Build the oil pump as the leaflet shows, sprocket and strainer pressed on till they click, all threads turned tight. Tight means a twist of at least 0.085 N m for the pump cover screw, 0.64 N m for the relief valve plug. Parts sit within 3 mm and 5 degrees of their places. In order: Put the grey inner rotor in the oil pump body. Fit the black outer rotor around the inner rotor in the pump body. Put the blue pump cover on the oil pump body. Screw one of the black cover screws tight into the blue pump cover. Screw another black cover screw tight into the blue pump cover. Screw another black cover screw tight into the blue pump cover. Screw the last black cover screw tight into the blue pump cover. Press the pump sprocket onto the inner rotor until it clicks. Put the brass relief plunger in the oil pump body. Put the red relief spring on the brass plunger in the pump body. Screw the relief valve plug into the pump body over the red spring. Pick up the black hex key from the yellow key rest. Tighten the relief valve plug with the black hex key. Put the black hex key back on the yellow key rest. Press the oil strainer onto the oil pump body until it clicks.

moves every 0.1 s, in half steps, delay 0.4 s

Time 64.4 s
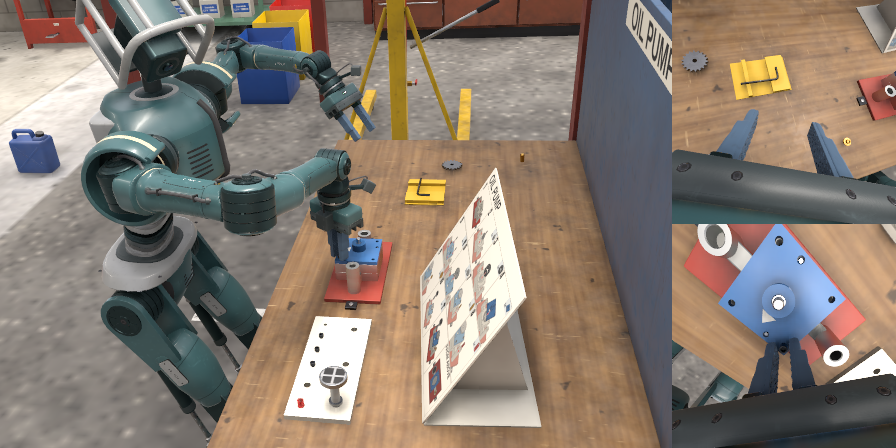C530 R483704565500600500579500438014e451634498 L502680668553577463443500418060e413641732

R500500500501392502500e499498498
R500500500501394502500
R500500500500392500500
R500500500500392500500
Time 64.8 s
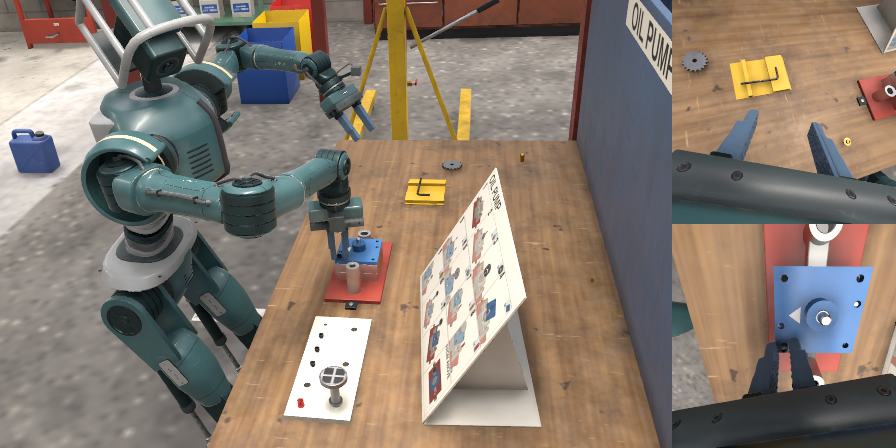C530 R483704565500600500599499516014e451635498 L502680668553577463443500418060e413641732

R500500500500392500500
R500500500500392500500
R498500501500394500500e500498500
R500500500500408500486
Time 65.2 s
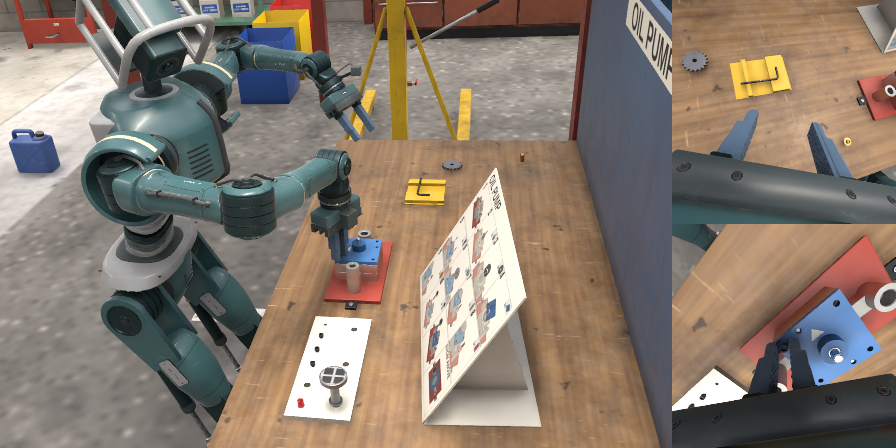C530 R483704565500600501556499583014e451636498 L502680668553577463443500418060e413641732

R500500500500486500500
R500500500500572500500
R502500499500610500500e500496500
R502500499500618500500
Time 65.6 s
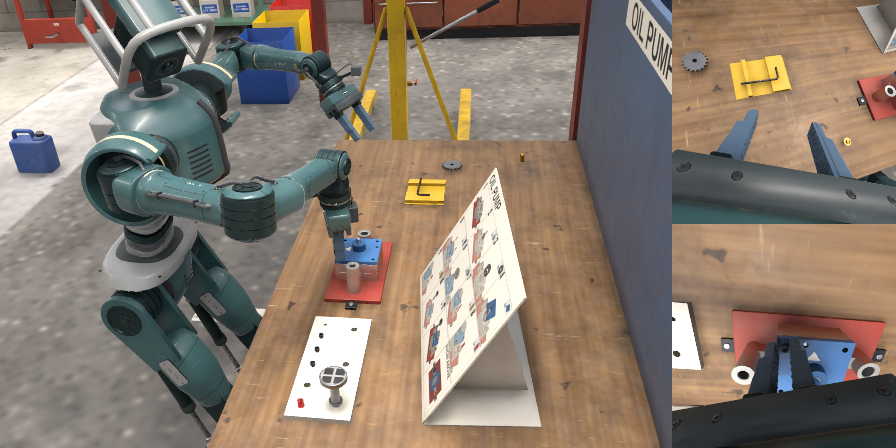C530 R483704565500600501478499597014e451636497 L502680668553577463443500418060e413641732

R502500499500616500500
R502500499500618500500e500496500
R502500499500616500500 Le501504502
R502500499498616501500e500492500
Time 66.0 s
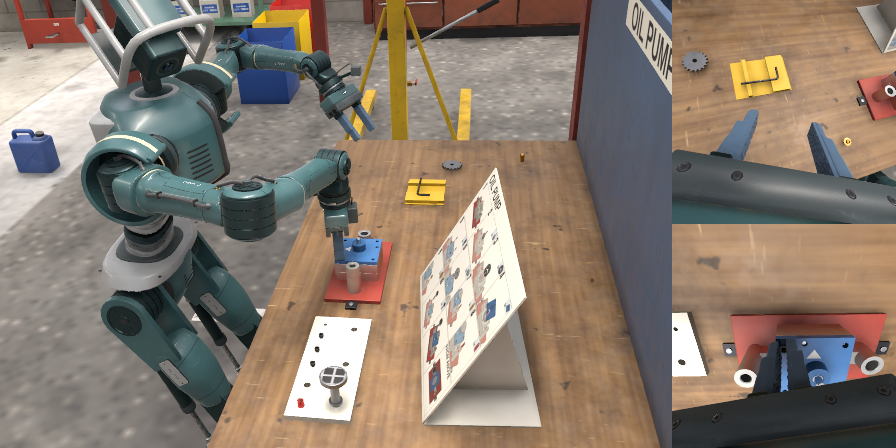C530 R483704565500600501508499600008e451636497 L502680668553577463443500418060e413641732

R502500499498616501500
R502500499499618498500
R500500497499618498500e500492503
R500500497500616500500
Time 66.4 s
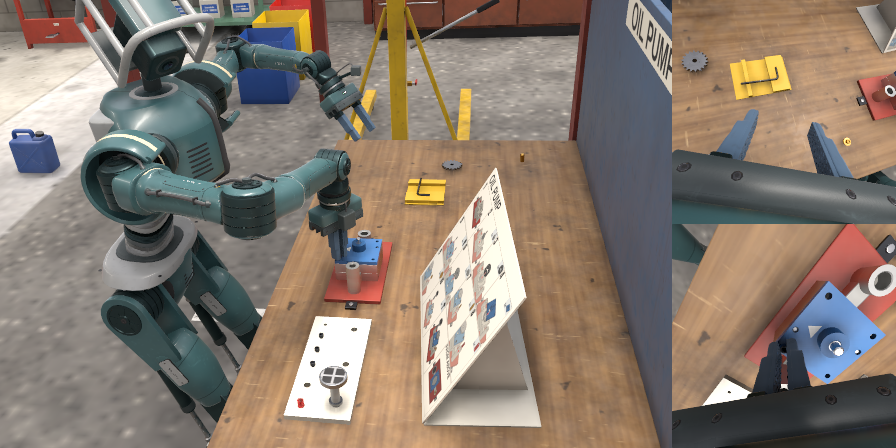C530 R483704565500600501583499556008e451636498 L502680668553577463443500418060e413641732

R500500497500616500500
R499500498500618500500
R499500498498616501500
R499500498498616501500e501492502
